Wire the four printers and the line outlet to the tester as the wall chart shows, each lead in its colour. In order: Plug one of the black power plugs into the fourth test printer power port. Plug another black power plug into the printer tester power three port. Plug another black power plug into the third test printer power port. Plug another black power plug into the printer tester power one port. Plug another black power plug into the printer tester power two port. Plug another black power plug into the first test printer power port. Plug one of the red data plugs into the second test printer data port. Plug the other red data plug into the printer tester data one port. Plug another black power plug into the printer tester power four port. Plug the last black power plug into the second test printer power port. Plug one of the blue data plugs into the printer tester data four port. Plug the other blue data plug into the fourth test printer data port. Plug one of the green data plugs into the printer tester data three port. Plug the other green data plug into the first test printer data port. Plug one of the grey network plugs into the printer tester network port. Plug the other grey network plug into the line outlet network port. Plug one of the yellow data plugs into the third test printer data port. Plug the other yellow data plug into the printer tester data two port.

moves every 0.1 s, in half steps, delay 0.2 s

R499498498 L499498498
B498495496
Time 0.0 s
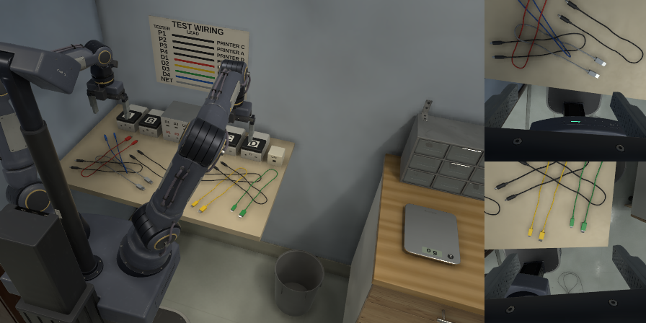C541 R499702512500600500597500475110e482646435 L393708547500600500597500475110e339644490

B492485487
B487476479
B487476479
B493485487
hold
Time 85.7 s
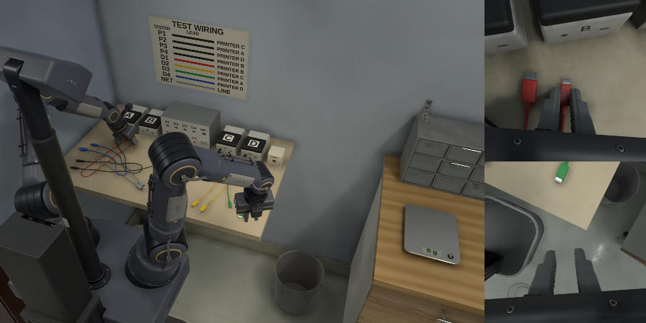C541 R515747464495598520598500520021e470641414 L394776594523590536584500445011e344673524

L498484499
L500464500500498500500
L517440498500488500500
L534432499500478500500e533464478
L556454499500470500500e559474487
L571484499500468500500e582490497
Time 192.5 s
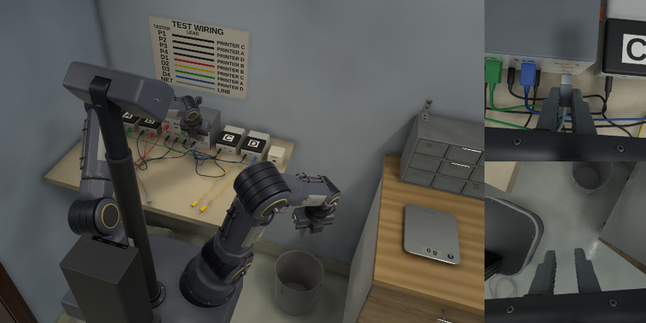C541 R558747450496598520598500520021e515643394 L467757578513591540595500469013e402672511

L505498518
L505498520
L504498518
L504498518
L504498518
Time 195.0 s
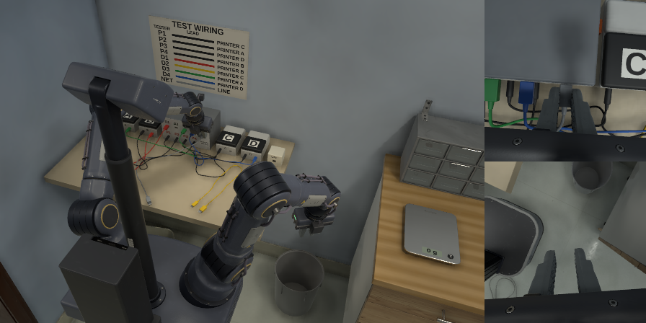C541 R557746450496598520598500520021e515643394 L468757583513591539595500468013e404676514

L498498499
L497498497
hold
hold
hold
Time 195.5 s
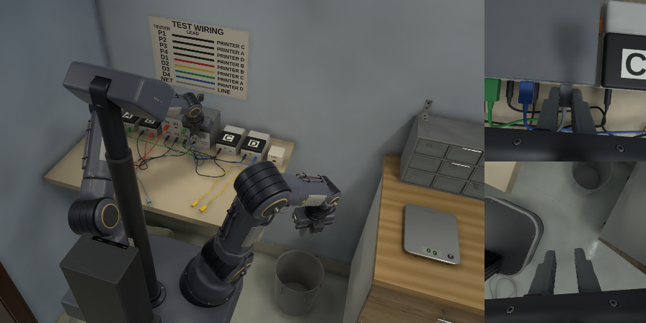C541 R558747451496598520598500520021e515643394 L468757583513591540595500469013e404675513

hold
L497496497500498500512
hold
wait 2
L497496497500500500500
hold
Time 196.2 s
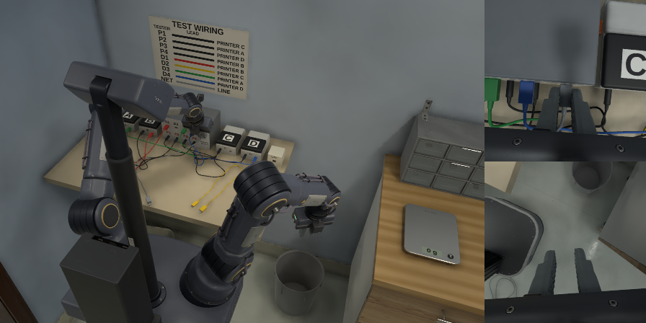C541 R558747450496598520598500520021e515643394 L468757583513591540595500469013e404675513

L497492495
L495478488
L485464473500506500500e471478484
L471460453500520500500
L459466439500538500500
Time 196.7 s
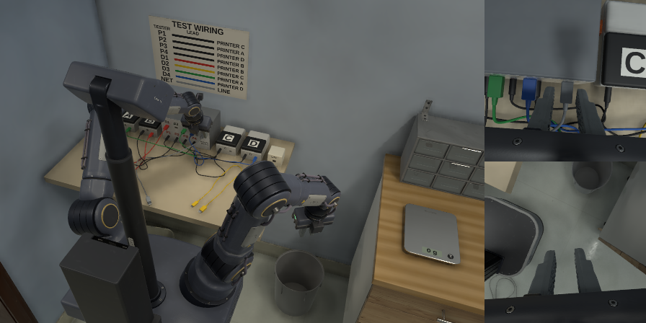C541 R558747450496598520598500520021e515643394 L468755582513591540595500469025e403673512

L451478431500558500500
L448490432500570500500
L449496434498574499500e401510477
L453500437498576499500e407524483
L456500442500576500500e418532488
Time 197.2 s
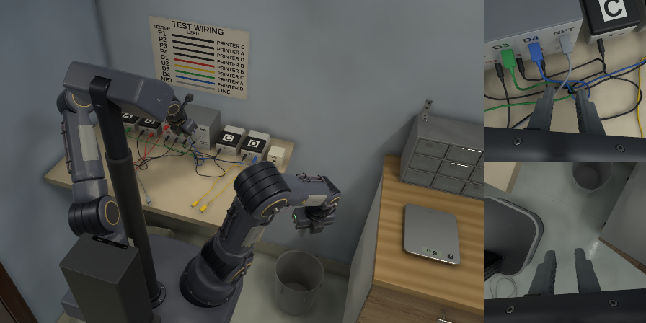C541 R557746450495598520598500520021e515643394 L457747566528591532575501434025e382666503

L456500442500576500500
L458502443498576499500
L458502443498576499500
L457500445498574499500
L456502442498576499500e462542502
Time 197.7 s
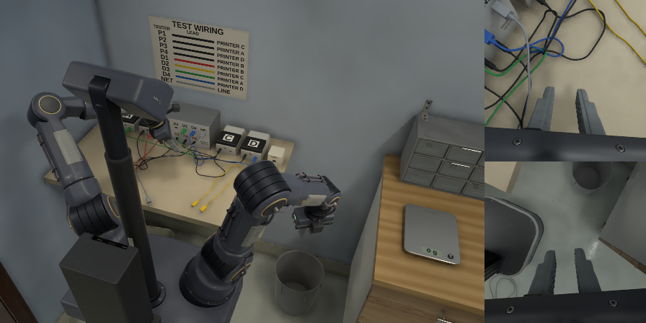C541 R557746450495598520598500520021e515642394 L445748550541591507514501401025e361674499

L455506444498574499500
L453512444498574499500
L451516443498574499500
L451526443498572499500
L454534448500566500500
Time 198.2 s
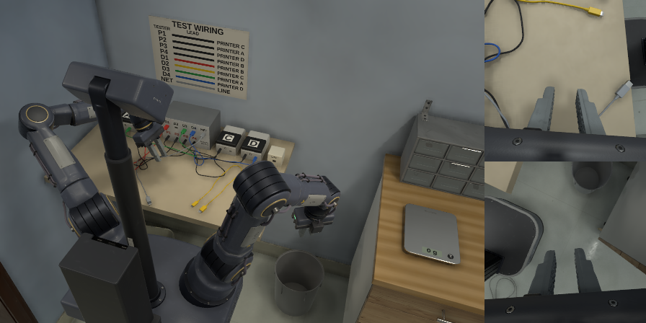C541 R557746450496598520598500520021e515643394 L433749536536591478448500415025e352683499

L461540454500556500500e484532506
L467542462500544500500e486532506
L473538470499534502500e490526506
L481530478499520502500
L487520486500510500500
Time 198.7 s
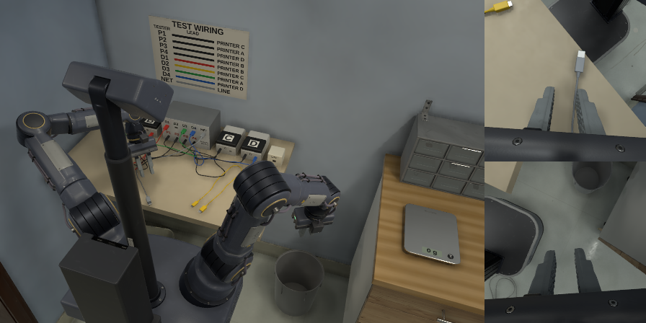C541 R557746450496598520598500520021e515643394 L421759523519591462410501456025e348691500

L494508492500504500500
hold
hold
hold
hold
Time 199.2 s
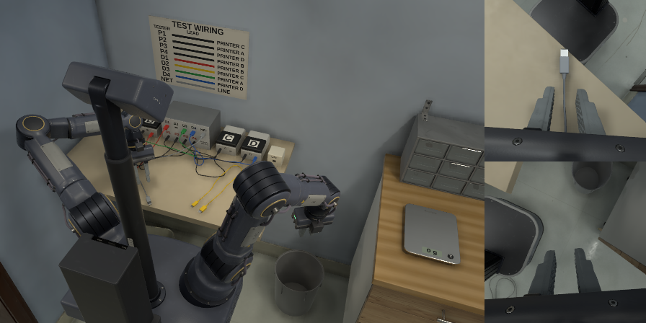C541 R557746450496598520598500520021e515643394 L418763520514591460406500466025e347693500

L506508485500498500500
L512520470500496500500
L516528457500492500500
L519532453502490501500
L513538466502492501500
L507538481501494498500
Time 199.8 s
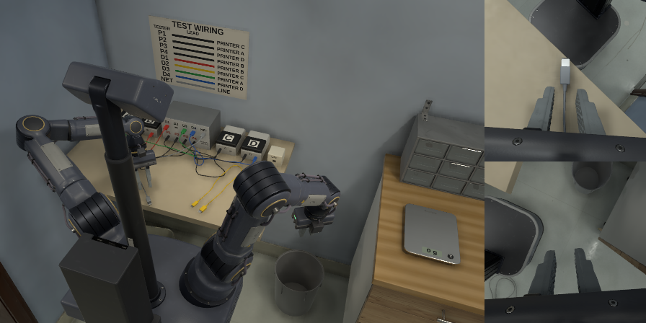C541 R557746450496598520598500520021e515643394 L421767515516590460407500463025e346694500

L502530492
L499520496500500500500
L501512498
hold
hold
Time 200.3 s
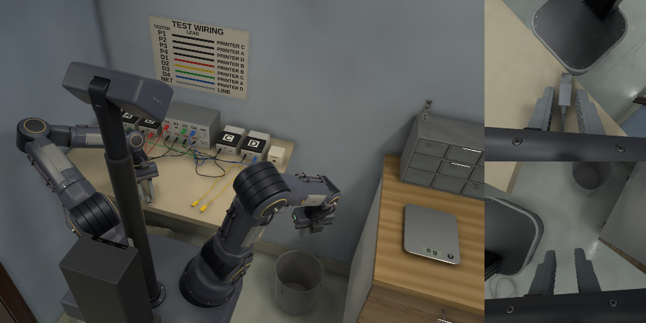C541 R557746450496598520598500520021e515643394 L423776510517591461409500459025e346697501

L501502498500500500475
hold
hold
hold
L499502498
hold
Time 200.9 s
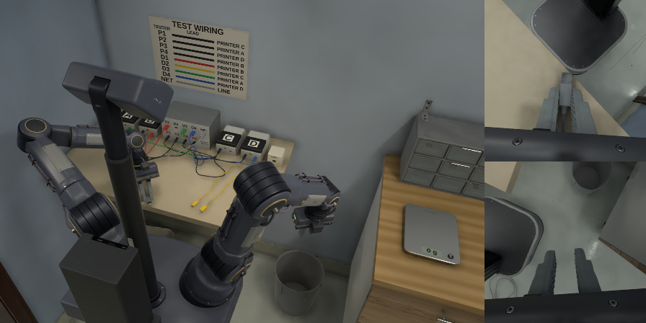C541 R557746450496598520598500520021e515643394 L423776510517591462409500459013e346697501

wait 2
L501486498
L504468499500496500500
L519448505500480500500e501474488
L538440512500460500500
L558448522500444500500
L573460528501432498500
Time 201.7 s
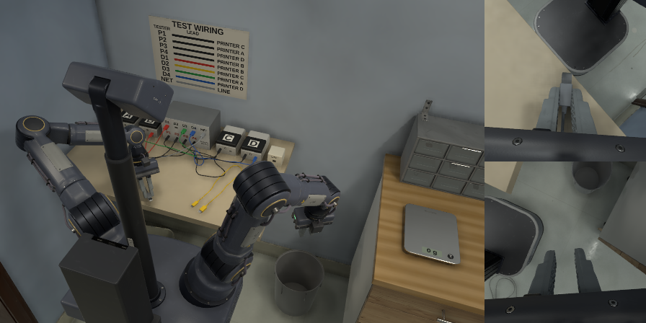C541 R557746451496598520598500520021e515643394 L424772510518591462410500456013e346693500

L575472529501426498500
L569478527501426498500
L565482526500426500500
L563484528500426500500e549446497
L561486527501424498500e557442495
